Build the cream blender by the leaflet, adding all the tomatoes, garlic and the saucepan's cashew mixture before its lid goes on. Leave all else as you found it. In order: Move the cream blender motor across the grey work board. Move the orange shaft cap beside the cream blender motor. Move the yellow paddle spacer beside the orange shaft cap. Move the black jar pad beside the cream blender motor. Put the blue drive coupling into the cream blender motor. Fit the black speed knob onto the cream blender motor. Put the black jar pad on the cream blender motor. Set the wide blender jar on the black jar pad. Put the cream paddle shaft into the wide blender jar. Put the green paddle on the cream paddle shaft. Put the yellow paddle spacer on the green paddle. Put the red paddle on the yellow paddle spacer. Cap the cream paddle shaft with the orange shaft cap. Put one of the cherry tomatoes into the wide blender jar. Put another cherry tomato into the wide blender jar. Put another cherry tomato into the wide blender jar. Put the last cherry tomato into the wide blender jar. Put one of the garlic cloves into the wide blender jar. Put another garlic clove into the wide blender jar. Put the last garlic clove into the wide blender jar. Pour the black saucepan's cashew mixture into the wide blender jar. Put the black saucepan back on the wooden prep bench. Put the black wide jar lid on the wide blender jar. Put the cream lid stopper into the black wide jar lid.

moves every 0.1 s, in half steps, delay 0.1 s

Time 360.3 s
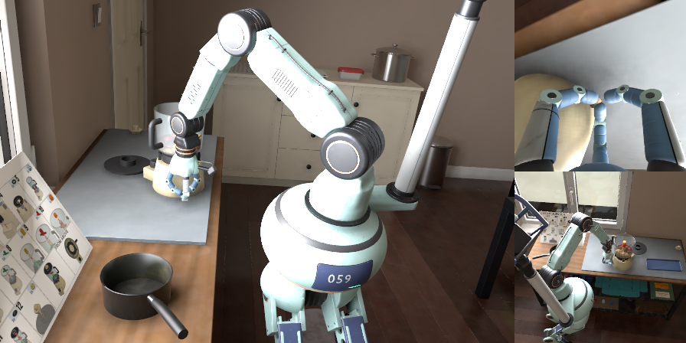C523 R460666574497599510430505429009t500488633i512507633m489506632e500534534

R501494496m500500501
hold
Rt500500499
hold
hold
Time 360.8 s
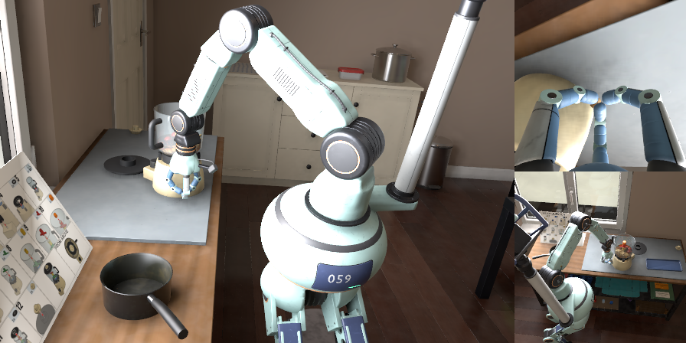C523 R460664573497599510430505429008t500488633i510506632m489506633e500532533

hold
hold
hold
hold
hold
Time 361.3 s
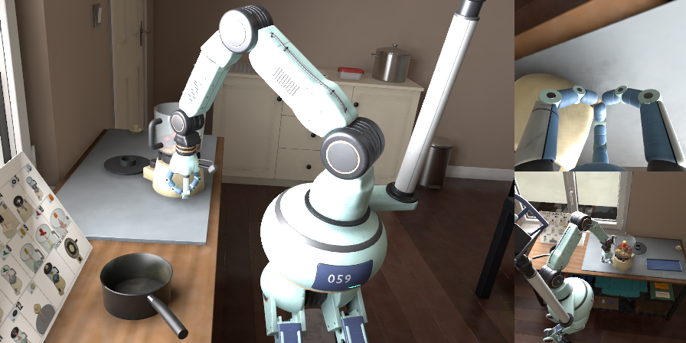C523 R460665573497599510430505429008t500488632i510506632m489506633e500532533

hold
hold
hold
hold
hold
